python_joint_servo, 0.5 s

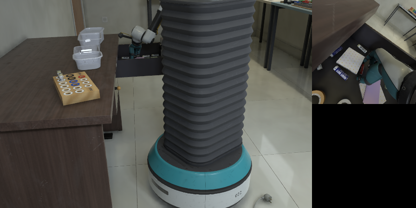R joints -42 37 73 -5 -47 148, 13 -614 596, 15 -8 -99, -47 -88 0, 34, tips 15 13 124, 15 80 125, 6 43 74, -10 41 66, -22 39 59. Torso joints 343. Base. Camera 977 961 1141, -53 -73 -42, -80 60 -3
arm.servo_j([-0.737, 0.647, 1.272, -0.091, -0.825, 2.579])
arm.gripper.move(0.034)
arm.move_thumb(0.015, 0.013, 0.124)
arm.move_index(0.015, 0.080, 0.125)
arm.move_middle(0.006, 0.043, 0.074)
arm.move_ring(-0.010, 0.041, 0.066)
arm.move_little(-0.022, 0.039, 0.059)
torso.move(0.343)
base.move(0.000, 0.000, 0.000)

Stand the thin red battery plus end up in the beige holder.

arm.servo_j([-0.726, 0.639, 1.256, -0.095, -0.816, 2.573])
arm.gripper.move(0.016)
arm.move_thumb(0.015, 0.018, 0.124)
arm.move_index(0.015, 0.073, 0.125)
arm.move_middle(0.006, 0.044, 0.074)
arm.move_ring(-0.010, 0.040, 0.066)
arm.move_little(-0.021, 0.039, 0.059)
